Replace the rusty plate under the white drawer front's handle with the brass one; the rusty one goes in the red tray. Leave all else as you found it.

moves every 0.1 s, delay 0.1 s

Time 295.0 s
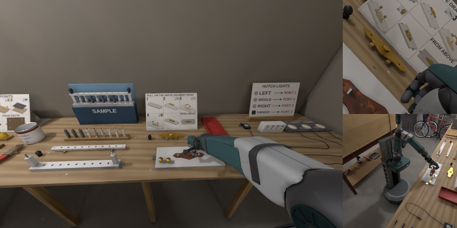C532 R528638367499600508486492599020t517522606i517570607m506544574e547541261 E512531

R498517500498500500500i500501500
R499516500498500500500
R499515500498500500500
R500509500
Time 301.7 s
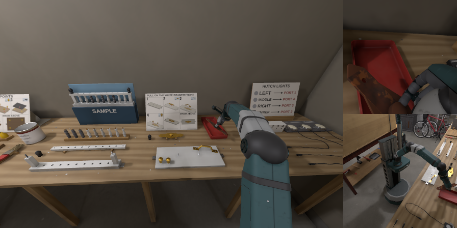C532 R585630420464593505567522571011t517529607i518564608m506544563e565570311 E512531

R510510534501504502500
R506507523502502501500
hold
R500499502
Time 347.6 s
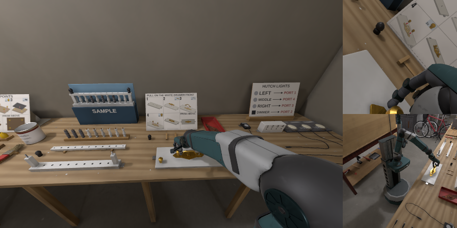C532 R511638367500600500472500596007t505531625i524561625m506545569e544542266 E512531

Ri495491496
Rt511513497i496490497
Rt505501500i496502500
Rt504498499i498504500
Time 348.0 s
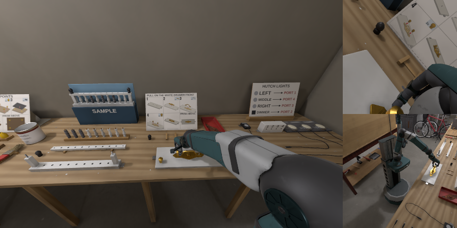C532 R511639367500600500472500596011t512528625i516564625m507545569e544542266 E512531

Rt503496499i499505500
Rt499497499i502504500
Rt493500500i508501500
Rt487504500i513497500
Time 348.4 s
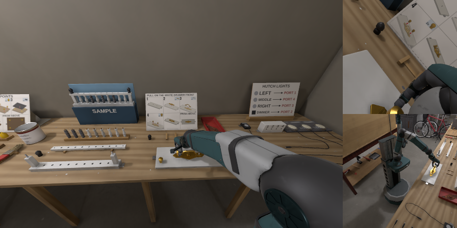C532 R511638367500600500472500596017t514525624i516569625m507545569e544542266 E512531

Rt486507500i514493500
Rt491508500i509492500
Rt499510500i501491499
Rt507512499i495489497
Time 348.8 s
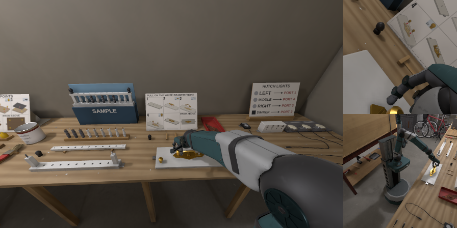C532 R511638367500600500472500596007t500531624i531562625m506545569e544542266 E512531

Rt509512498i493488496
Rt510508499i495493497
Rt510507499i495493498
Rt511507499i495494498
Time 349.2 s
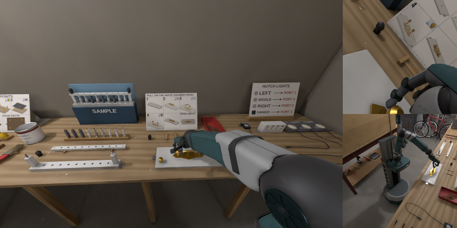C532 R511639366500600500472500596003t502534624i528558625m506545569e544542266 E512531

Rt511508498i494494497
Rt512509498i494493497
Rt513510497i494492497
Rt512511497i495492497
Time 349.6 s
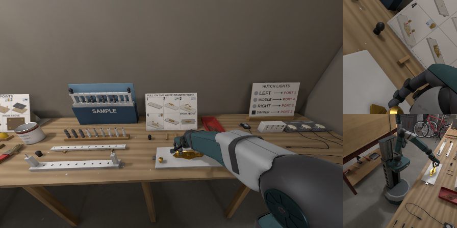C532 R511638367500600500472500596008t506530625i522562625m506545569e544542266 E512531

Rt511512496i495491496
hold
Rt504499499i497503500
Rt502497499i499505500
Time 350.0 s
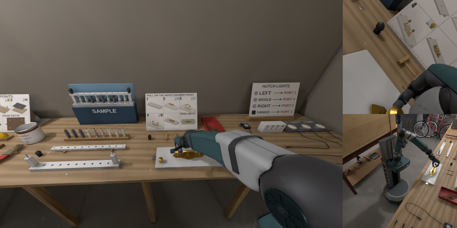C532 R511639366500600500472500596012t514528625i515564625m507545569e544542266 E512531

Rt501497499i501505500
Rt496499500i506503500
Rt489502500i512499500
Rt485506500i514494500
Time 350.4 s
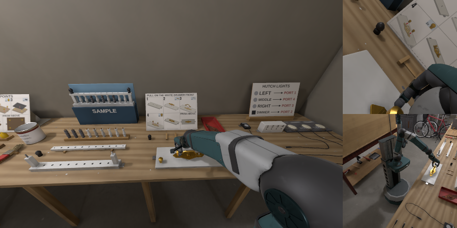C532 R511638367500600500472500596017t513525624i518569625m507545569e544542266 E512531

Rt488508500i511492500
Rt496509500i504492499
Rt504511499i497490498
Rt509512499i493488497
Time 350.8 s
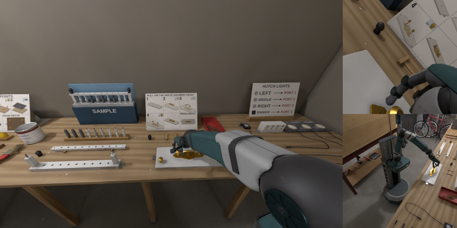C532 R511639366500600500472500596003t500534624i530559624m506545569e544542266 E512531

Rt510508500i494492498
Rt510507500
Rt511508499i496493498
Rt511508498i495493497
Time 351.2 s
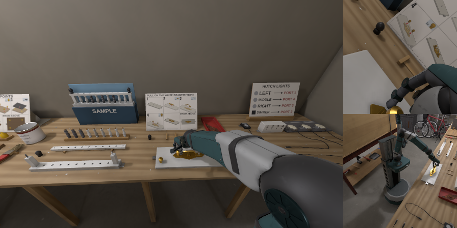C532 R511638367500600500472500596004t503533625i527559625m506545569e544542266 E512531

Rt512509498i494493497
Rt513509497i494493496
Rt513511497i494492497
Rt512512496i495491496
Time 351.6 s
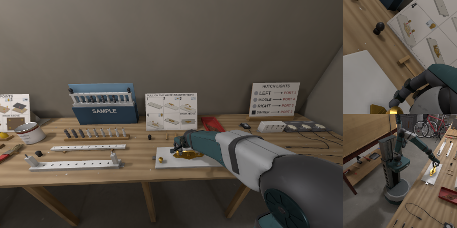C532 R511638367500600500472500596009t507530625i522562625m506545569e544542266 E512531

Rt510513496i496490497
Rt505500499i497502500
Rt503497499i499504500
Rt502496500i500505500
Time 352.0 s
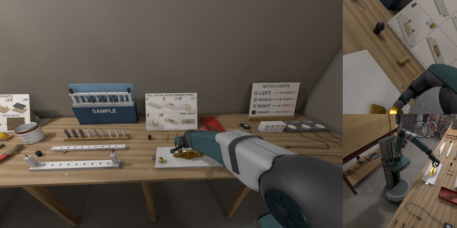C532 R511639367500600500472500596013t514527624i515566625m507545569e544542266 E512531

Rt498498500i503504500
Rt491501500i509501500
Rt485505500i513496500
Rt485507500i513493500
